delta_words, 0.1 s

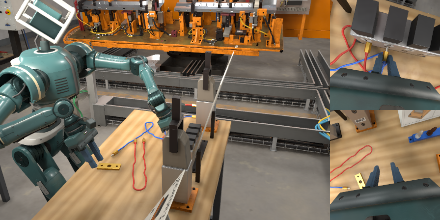R -242 586 844, 43 89 -14, -30 0 -95, 32. L 47 686 1147, 44 89 -13, -29 1 -96, 15. Base. Camera 739, -1 43 90, 100 2 0

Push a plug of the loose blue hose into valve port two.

R right 0 L right 6 up 1 near 2 tipaway 0 close 15 B500500500
